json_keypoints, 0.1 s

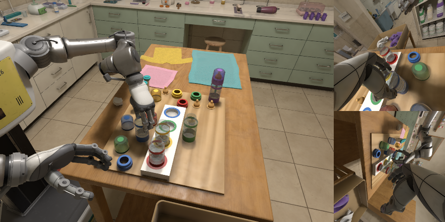R 619 -150 1052, 90 10 -42, -18 97 -16, 78, tips 11 4 134, 25 98 136, 6 98 135, -11 99 131. L 592 161 963, 0 0 -100, -80 60 0, 58, tips 13 -15 134, 25 -91 136, 7 -87 136, -11 -43 71. Base. Camera 858 -357 1499, -24 73 -64, 94 33 2
{"right": {"points": [510.7, -161.9, 1103.1, 627.7, -197.3, 1060.1, 609.9, -102.3, 1044.7], "thumb": [11.0, 4.2, 133.9], "index": [24.6, 98.1, 135.5], "middle": [6.4, 98.4, 135.3], "ring": [-11.2, 98.8, 131.3]}, "left": {"points": [591.6, 160.4, 1082.7, 560.5, 184.3, 962.8, 623.0, 137.5, 962.7], "thumb": [12.7, -14.5, 133.8], "index": [25.3, -91.0, 135.8], "middle": [6.8, -86.6, 135.6], "ring": [-10.8, -43.1, 71.4]}, "base": [0.0, 0.0, 0.000]}

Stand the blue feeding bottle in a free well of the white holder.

{"right": {"points": [510.9, -161.8, 1102.9, 627.9, -197.1, 1059.9, 610.0, -102.3, 1044.5], "thumb": [11.4, 3.8, 133.9], "index": [24.5, 97.4, 135.6], "middle": [6.4, 97.6, 135.3], "ring": [-11.3, 99.1, 131.3]}, "left": {"points": [591.6, 160.5, 1082.9, 563.1, 182.3, 963.0, 620.3, 139.5, 962.9], "thumb": [13.6, -18.1, 134.4], "index": [25.4, -88.2, 135.8], "middle": [6.8, -81.6, 135.6], "ring": [-10.8, -43.1, 71.5]}, "base": [0.0, -0.1, 0.000]}
